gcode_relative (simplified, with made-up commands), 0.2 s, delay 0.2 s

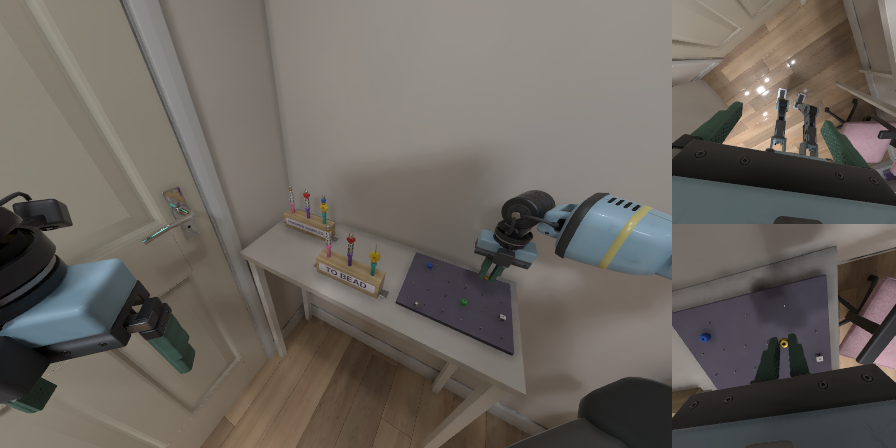R 475 -513 874, 0 0 -100, -70 -71 0, 13. L 329 159 1097, 0 0 -100, 0 -100 0, 110. Base. Camera 193 -22 1338, 78 -20 -60, -25 -97 0

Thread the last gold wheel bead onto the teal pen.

T1 G91 G1 X12.5 Y42.2 Z19.5 A0.0 B0.0 C0.0 S8.3
